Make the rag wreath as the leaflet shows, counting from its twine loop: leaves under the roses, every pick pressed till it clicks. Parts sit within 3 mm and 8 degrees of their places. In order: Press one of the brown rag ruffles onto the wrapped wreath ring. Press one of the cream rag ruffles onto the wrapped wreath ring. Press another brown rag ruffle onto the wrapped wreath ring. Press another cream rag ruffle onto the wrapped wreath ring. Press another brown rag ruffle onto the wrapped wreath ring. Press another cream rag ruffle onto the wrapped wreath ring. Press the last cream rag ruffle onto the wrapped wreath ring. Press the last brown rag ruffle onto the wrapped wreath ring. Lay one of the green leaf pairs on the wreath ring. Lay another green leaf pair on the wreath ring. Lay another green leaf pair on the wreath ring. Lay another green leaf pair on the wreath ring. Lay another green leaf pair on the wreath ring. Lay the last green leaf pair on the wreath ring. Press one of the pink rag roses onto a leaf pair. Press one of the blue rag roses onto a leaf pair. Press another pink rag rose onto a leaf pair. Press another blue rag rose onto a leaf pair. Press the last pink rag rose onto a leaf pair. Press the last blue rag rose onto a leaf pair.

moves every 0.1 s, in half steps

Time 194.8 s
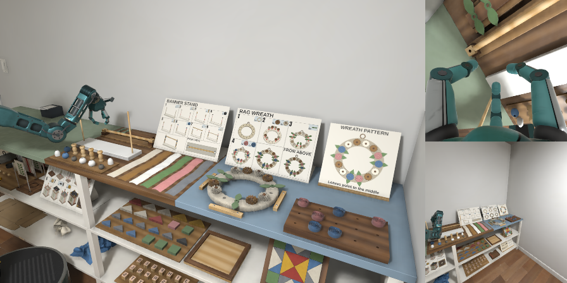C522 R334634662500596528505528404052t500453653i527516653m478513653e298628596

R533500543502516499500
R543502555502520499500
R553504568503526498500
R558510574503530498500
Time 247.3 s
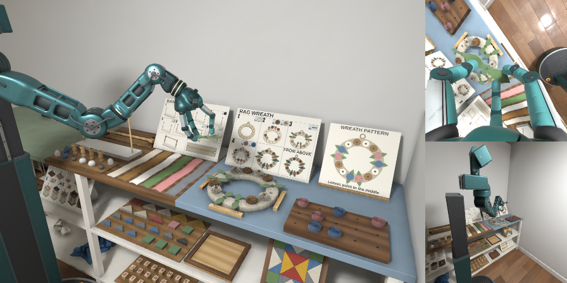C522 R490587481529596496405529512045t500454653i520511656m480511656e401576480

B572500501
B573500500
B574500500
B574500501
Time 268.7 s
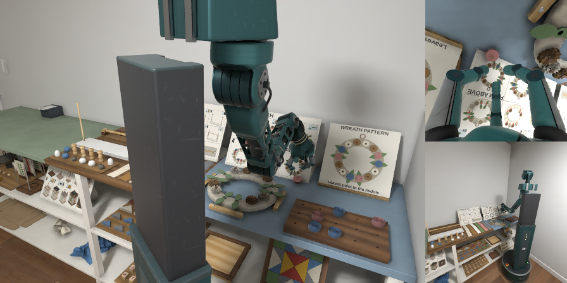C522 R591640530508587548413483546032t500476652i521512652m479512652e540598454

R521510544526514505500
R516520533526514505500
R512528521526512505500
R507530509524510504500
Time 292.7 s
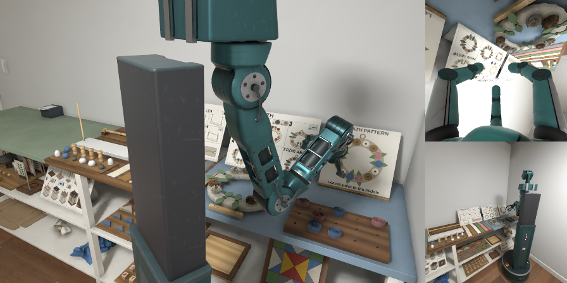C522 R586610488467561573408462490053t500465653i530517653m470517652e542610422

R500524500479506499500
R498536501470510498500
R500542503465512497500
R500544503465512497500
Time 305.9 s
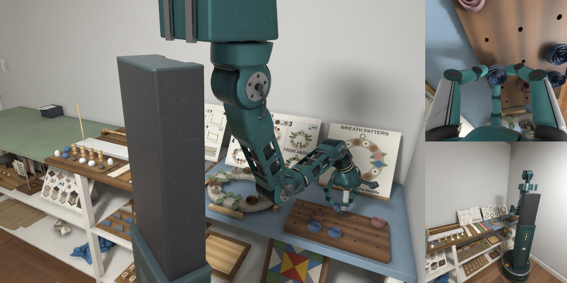C522 R615650471500600500404500472037t500474651i524514651m477514651e545607430

R472438516501492502500
R444452533498490501500
R421474546498490501500
R411490551498492501500
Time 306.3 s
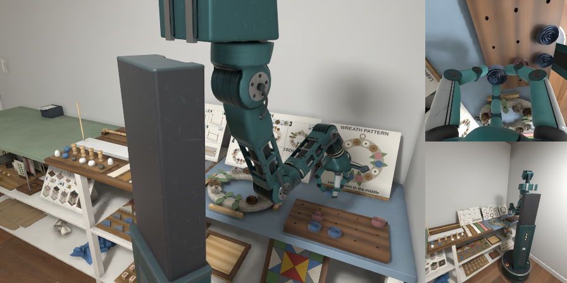C522 R607640476500600500406500466037t500474651i524514651m477514651e541608432

R406500552498494501500
R409504553500492500500
R409506553501492502500
R409504553501492502500
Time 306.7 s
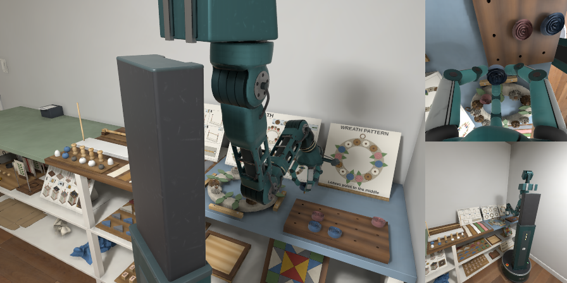C522 R585640489500600500408500460037t500474651i524514651m477514651e533610434

R409504553501492502500
R411504551501492502500
R418504548498492501500
R431504541498494501500
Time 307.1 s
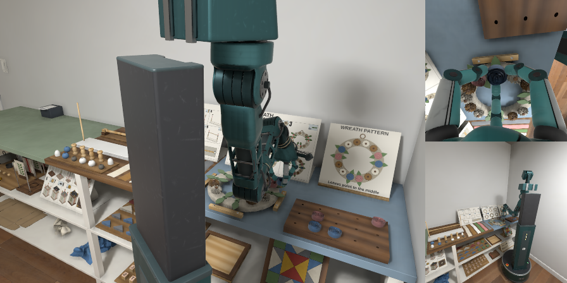C522 R566641500500600500411500455037t500474651i524514651m477514651e526610437

R449502529501496502500
R465502520501496502500
R482502509
hold
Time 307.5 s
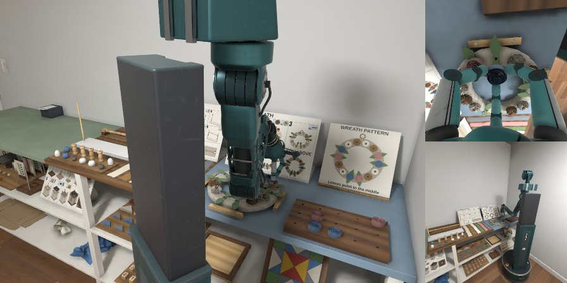C522 R557641505500600500412500452037t500474651i524514651m477514651e524609439

R500500500
hold
hold
R508516497
R514530492
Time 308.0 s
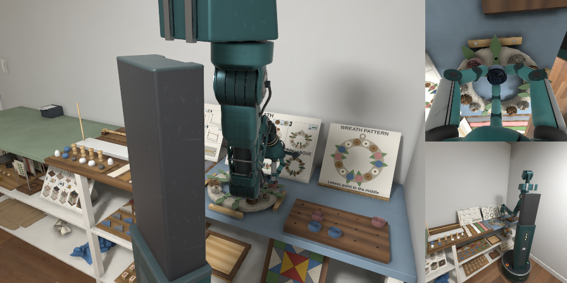C522 R558642505500600500412500452037t500474651i524514651m477514651e524610438

R511538491
R508536497
R504532499
R500528500
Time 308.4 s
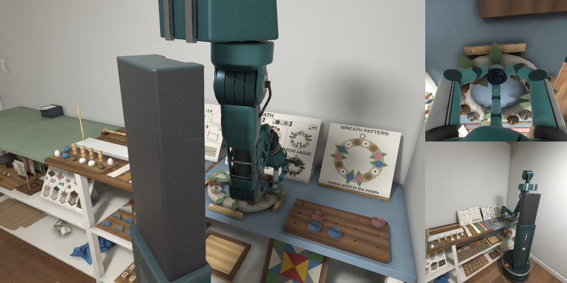C522 R560650504499600500412499452037t500474651i524514651m477514651e524611436

R497518500
hold
R500500500502500499500
hold
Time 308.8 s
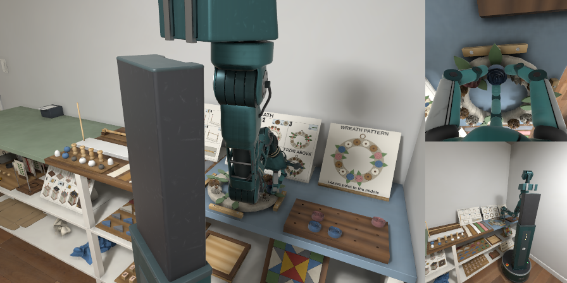C522 R559652504500600500412500452037t500474651i524514651m477514651e523611435

hold
R500510500
R500520500
R500522500
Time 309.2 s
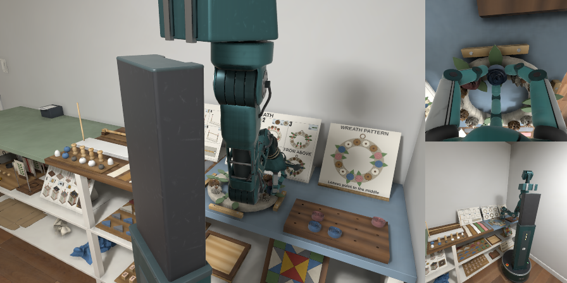C522 R559654504500600501412500452037t500474651i524514651m477514651e523611434

R500524500
R500528500
R500528500
hold
R500526500
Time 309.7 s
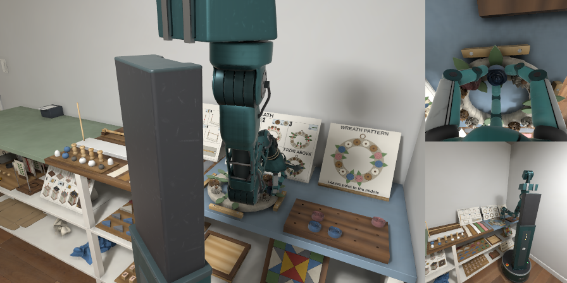C522 R560654504501600502412502452037t500474651i524514651m477513651e523611434

R500516500
R500504500
R500492500
R500482500
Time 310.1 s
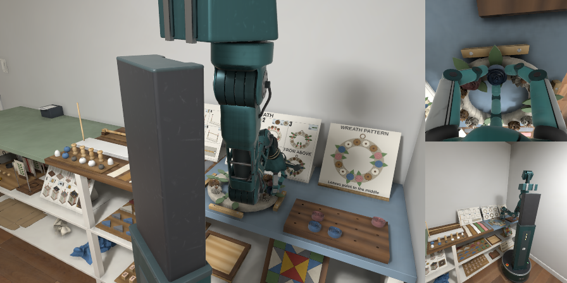C522 R560654504500600500412500452037t500474651i523514651m477514651e523611434

R500482500
R499490498
hold
hold
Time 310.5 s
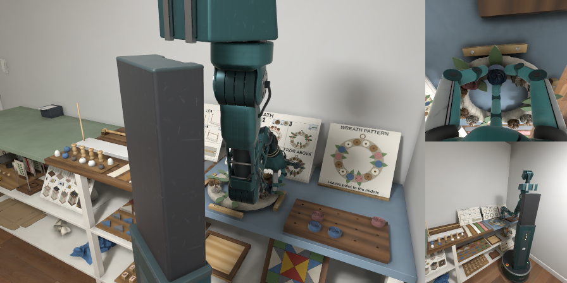C522 R559652504500600500412500452037t500474651i523514651m476514651e523611435

hold
R500510500t500516494i480488491m521488490
R500520500t500501500i499500500m501500500
R499514498t500499500i501500500m499500500
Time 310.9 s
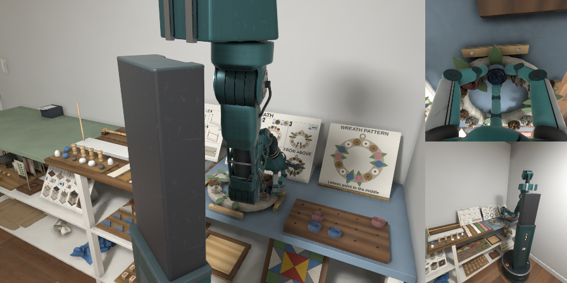C522 R560654504500600500412500452039t500473652i524514652m476514652e523611435

R499502498t500499500m499501500
R500488500t500499499i501500499m499501499
R500472500498502501500t500498500i502501500m498501500
R502456499500510500500t500498499i502501500m498501500
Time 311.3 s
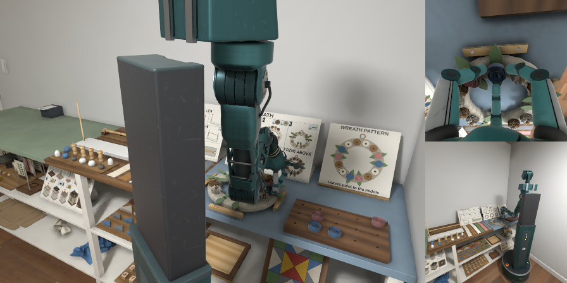C522 R559651504500600500412500453043t500470651i526515651m474515651e523611435

R504452492500520500500t500497500i503502500m497502500
R517466477500528500500t500497501i503502501m497502501
R536484462500532500500t500497501
R546498449498534501500
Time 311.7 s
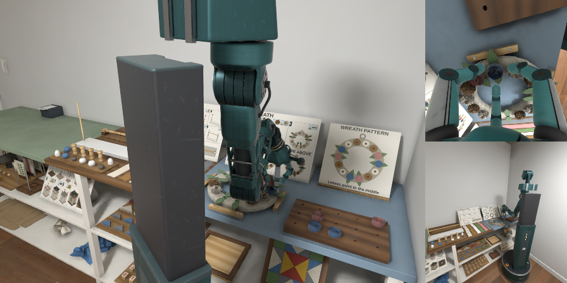C522 R563644499500600501405500470051t500467652i529517652m471517652e525610436

R550504444497534500500
R552506442499534498500
R550506444500534500500
R548504445500534500500
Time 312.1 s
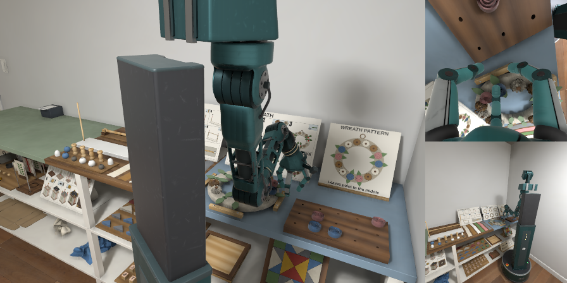C522 R574645487500600501400500496052t500466652i529517652m470517653e527611432

R550504444499536498500
R550506444497536500500
R548508445498534501500
R548506445500534500500
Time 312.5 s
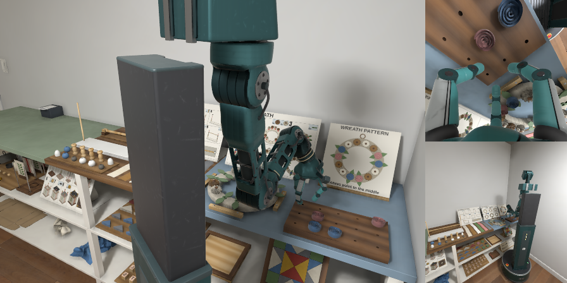C522 R585646475499600500402499522052t500466652i529517652m470517653e530611430

R545504447499534498500
R538504458499528498500
R527502469499520498500
R513502485
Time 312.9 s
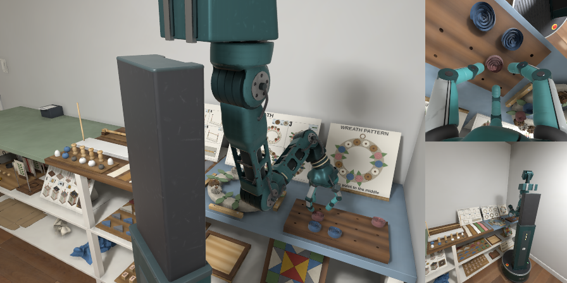C522 R593647465500600500409500542052t500466652i529517652m470517653e533611428

R504500495
R500500500
R500500500500500500500
hold
hold
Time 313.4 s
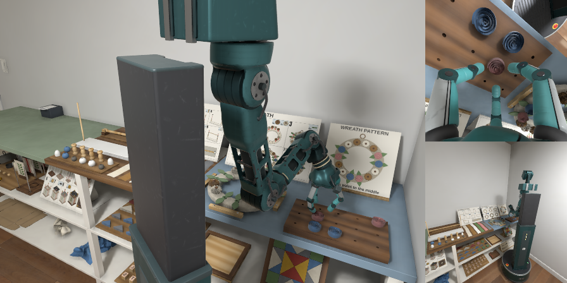C522 R594647465500600500410500543052t500466652i529517652m470517653e533611428

R498516501
R498534501
R498540501
R500538500
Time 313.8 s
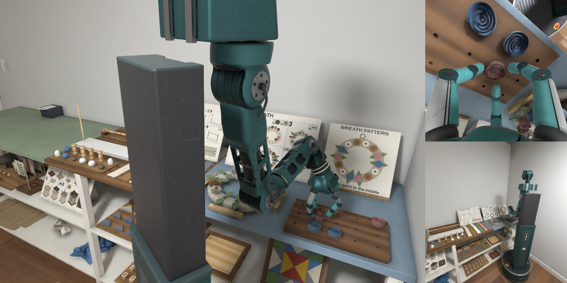C522 R593654465500600500410500543052t500466652i529517652m470517653e532611427

R500524500
R500508500500500500500
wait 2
R500500500t500505500i495497500m504497500
Rt500510500i492495500
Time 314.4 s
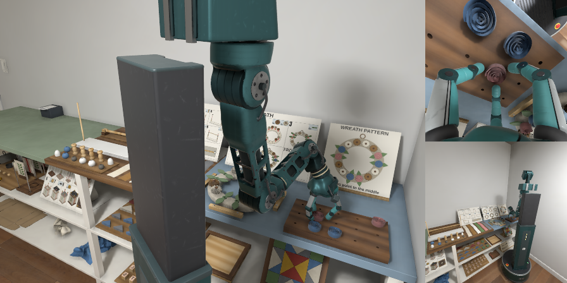C522 R593656465500600500410500543050t500467652i529517652m471517653e532612427

R502502499t500504500i496498500m505497500
Rt500504500i496498500m505497500
R500502500t500506498i491495497m509495497
R500498500t500519492i476486488m523486488
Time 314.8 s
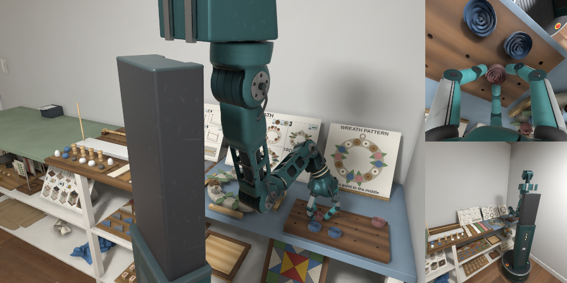C522 R594656465500600500410500543040t500472652i525514653m475515653e532612427

R500484500t500528486i465480477m534480478
R500466500t500523490i471483483m528484484
R500448500500494500500t500522490
R497438500500484500500t500521490
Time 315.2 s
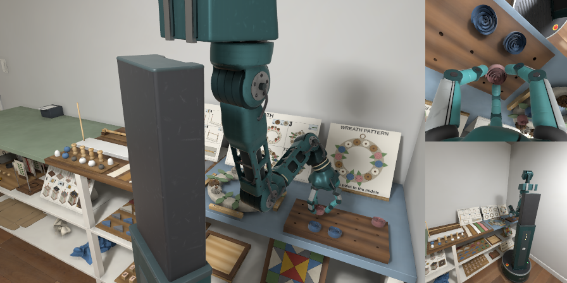C522 R594647465500600500408500540038t500474652i524514652m476514652e533611428

R490446503500476500500
R478460507500468500500t500523489i470482481m529483483
R454474516498466501500t500526487i466480478m533481479
R433484521498466501500t500529485i463479474m536480476
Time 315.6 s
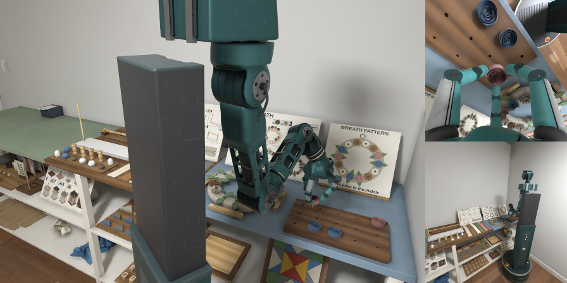C522 R586639467500600500402500518038t500474652i524514652m476514652e531612427

R415494528500466500500t500530484i462478472m537479474
R405500531501468502500m537479474
R406502532501468502500
R410502531501466502500
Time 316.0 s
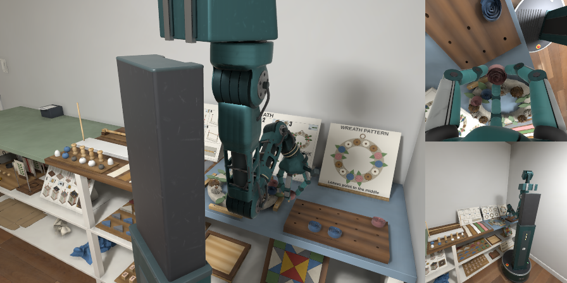C522 R569639473500600500400500496038t500474651i524514652m476514652e522614423

R412504530501464502500
R411504529500464503500
R411504529500466503500
R412504530501466502500
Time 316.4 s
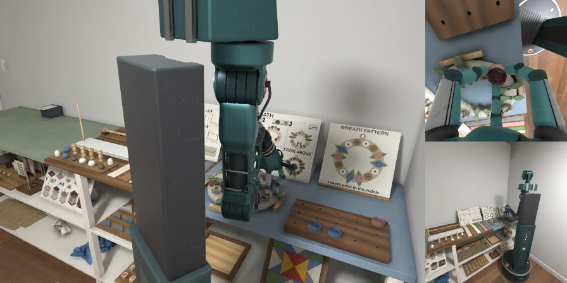C522 R547640480500600500406500466038t500474651i524514652m476514652e517614419

R412504530501464502500
R412504530501464502500
R416504529501466502500
R424504526500470503500
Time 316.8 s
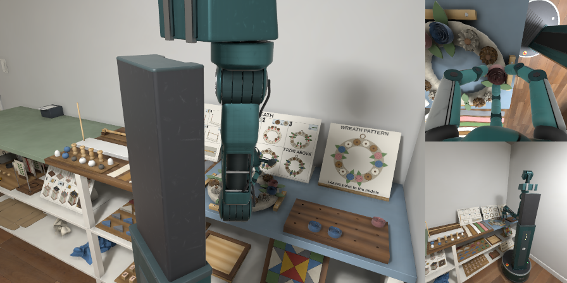C522 R531641486501600500416501445038t500474651i524514652m476514652e515615418

R440502521500476503500
R458502515501484502500
R479500506501492502500
R494500502
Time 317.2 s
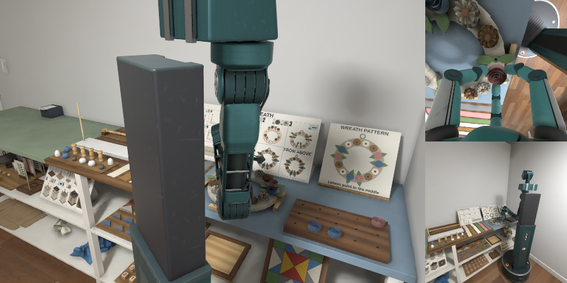C522 R521641489500600500424500435038t500474651i524514652m476514652e514614420

hold
hold
hold
R506516498
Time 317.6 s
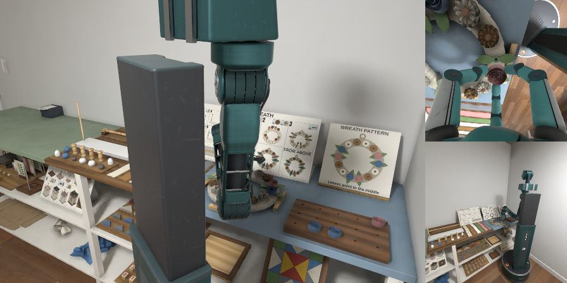C522 R521641489500600500424500435038t500474651i524514652m476514652e514614420

R510532497m537480474
R510538497m537480474
R508536497m537480474
R504532499m537480474
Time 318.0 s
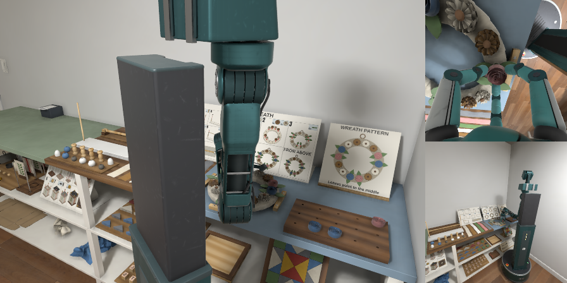C522 R523649489499600500424499435037t500474651i524514652m476514652e514615416

R503528500m537480475
R500518500m537480475
Rm537480474
Rm537480474
R500500500m537480475
R500502500m537480475
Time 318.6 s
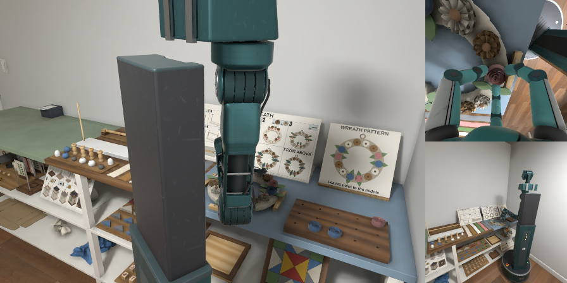C522 R524652489500600500424500435037t500474651i524514652m476514652e515615415

R500510500m538480475
R500520500i462477472m538480475
R500522500m538481475
R500526500499500498500i462478473m538481475
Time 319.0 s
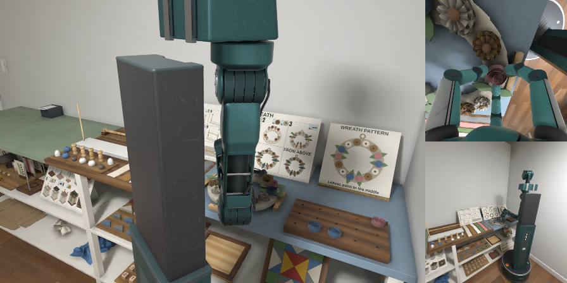C522 R524654489500600501424500435037t500474651i524514652m476514652e515615414

R500530500
hold
R500530500
R500528500
R499518498
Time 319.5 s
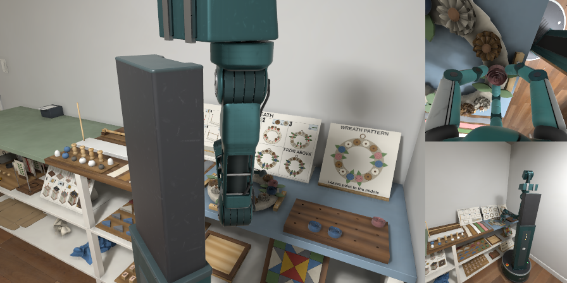C522 R524654489501600501424501435037t500474651i524514651m476514651e515615414

R499506498
R500494500
R500484500
R499482498
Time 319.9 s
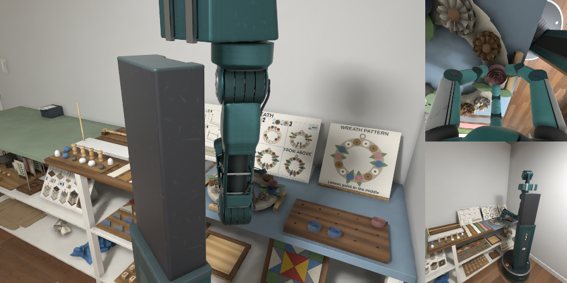C522 R524653489500600500424500435037t500474651i524514651m476514651e515615415

hold
hold
R501498502
hold
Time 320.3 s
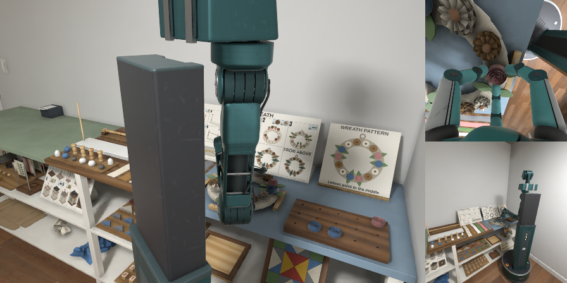C522 R523652489500600499424500435037t500474651i524514651m476514651e515615415

hold
hold
hold
R500510500t500520491i473485486m526485486
R500520500t500505498i493496498m507496498
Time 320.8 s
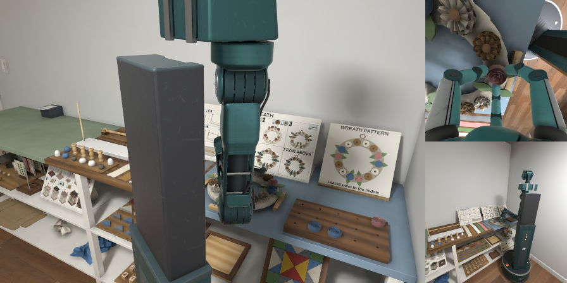C522 R523653489500600500424500435038t500474651i524514651m476514652e515615415

R499516498t500499500i501500500m499500500
R500502500t500498500
R500490500t500498500i501500500m499501500
R502472499t500498500i501501500m499501500
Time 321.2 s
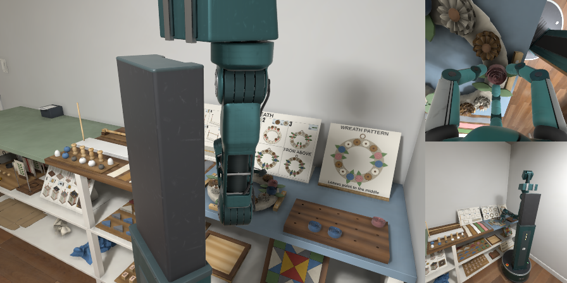C522 R523653489500600500424500435043t500471652i526515652m474515652e515615415

R509454495500506500500t500497500i503502500m497502500
R522448486500512500500t500496500
R551466468500514500500
R577490453500514500500t500497500i502501500m498501500
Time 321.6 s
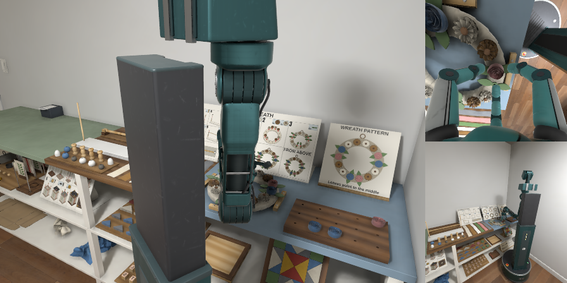C522 R529644486500600500420500441050t500467652i529517652m471517652e515615415

R591502445500514500500
R593504443499516498500
R591506445499516498500t500500501
R591506445499516498500
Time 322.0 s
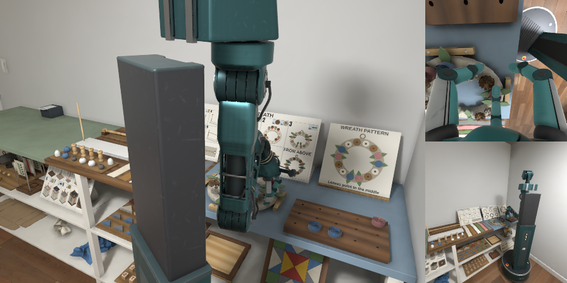C522 R549645473500600500413500450053t500465652i530517652m470517652e514615408

R591506445499516498500
R591506445499516498500
R593506443499516498500
R592506446500516497500
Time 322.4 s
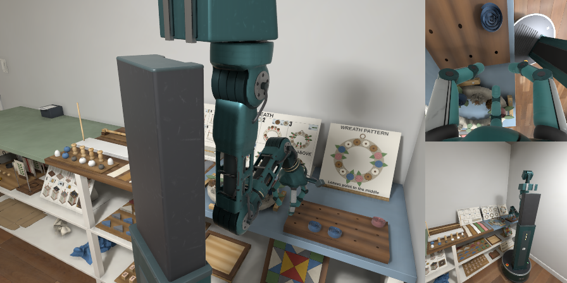C522 R569646461499600500408499461053t500466653i530517652m470517652e513615408

R582506452500514497500
R569504459499512498500
R552502470499510498500
R537502479499508498500
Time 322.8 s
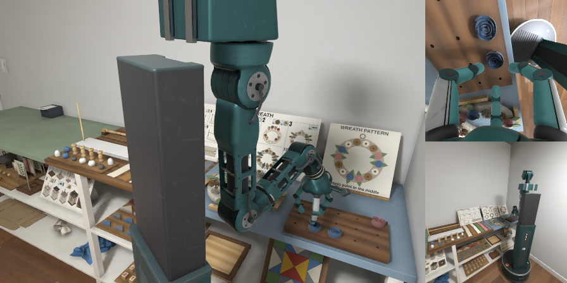C522 R584647452500600500405500470053t500466653i530517652m470517652e517615412

R520502490
hold
hold
hold
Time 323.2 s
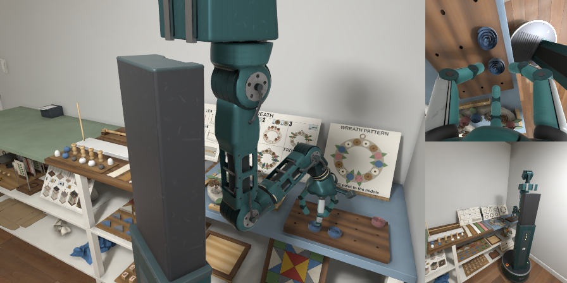C522 R586647450500600500404500472053t500466653i530517652m470517652e518615412

hold
hold
R500516500
R498534501501500502500
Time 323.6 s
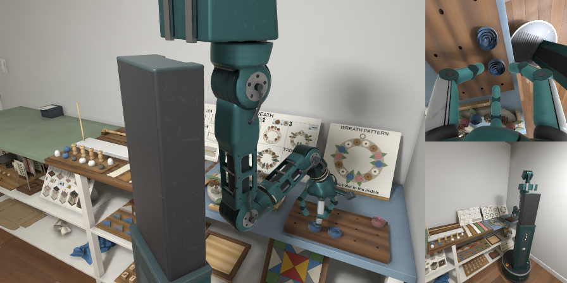C522 R586649451500600500404500472053t500466653i530517652m470517652e518615412

R497542500
R499538498
R500522500
hold
